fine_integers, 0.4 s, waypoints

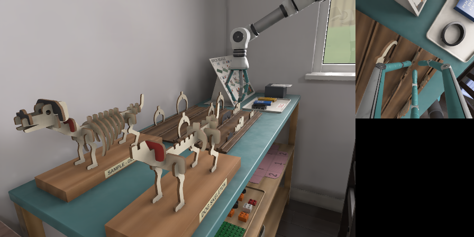R 237 -691 78, 0 0 -100, -87 49 0, 22, tips 0 -18 199, 15 9 200, -15 9 200. Base. Camera 471 460 342, 6 -95 -29, -100 -4 -5
23668,-69068,7823,-15922,27067,7,2246,0,-1810,19937,1500,873,19985,-1515,865,19952,0,0,0

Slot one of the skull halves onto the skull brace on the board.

23858,-69313,4245,-15943,27086,5,2275,0,-1816,19934,1492,858,19988,-1508,850,19955,6,11,-2
